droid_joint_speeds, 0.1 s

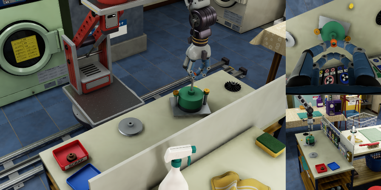R joints -2 56 90 1 34 -73, 796 26 187, 0 1 -100, 26 97 1, 13, tips 18 -13 147, 18 16 147, -18 5 143, -18 -5 143. Torso joints 565. Base. Camera 1548 -766 911, -65 45 -61, 57 82 0

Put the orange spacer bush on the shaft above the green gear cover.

[0.02, 0.03, 0.00, 0.00, -0.03, -0.02, 1.00, 0.000, 0.000, 0.000, 0.000, 0.000, 0.000, 0.000, 0.000, 0.000, 0.000, 0.000, 0.000, 0.000, 0.000, 0.000, 0.00]
